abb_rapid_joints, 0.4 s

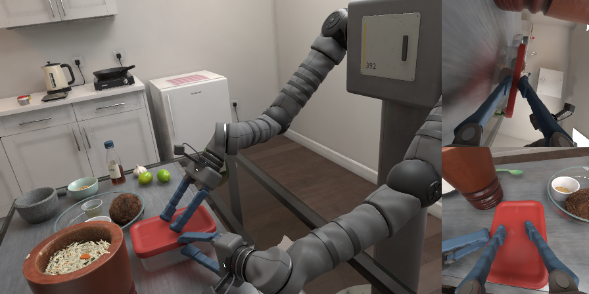R joints 40 9 -42 80 28 -73 -127, 738 -41 87, 74 14 -65, 18 -98 0, 45. L joints 38 3 -4 43 -108 71 -27, 727 39 64, 47 -87 -13, 5 -12 99, 15. Camera 831 674 546, -30 -88 -37, -92 37 -13
T_ROB_R: MoveAbsJ [40.2,8.6,-42.1,79.6,27.8,-73.5,-126.7], vmax, fine, tool0;
T_ROB_R: g_MoveTo 45.4;
T_ROB_L: MoveAbsJ [37.7,3.0,-4.3,42.7,-107.8,71.1,-27.2], vmax, fine, tool0;
T_ROB_L: g_MoveTo 15.5;

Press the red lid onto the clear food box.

T_ROB_R: MoveAbsJ [40.9,8.6,-41.2,81.9,30.5,-78.0,-126.1], vmax, fine, tool0;
T_ROB_L: MoveAbsJ [37.5,3.0,-4.4,43.2,-107.9,71.1,-26.7], vmax, fine, tool0;
T_ROB_L: g_MoveTo 12.1;
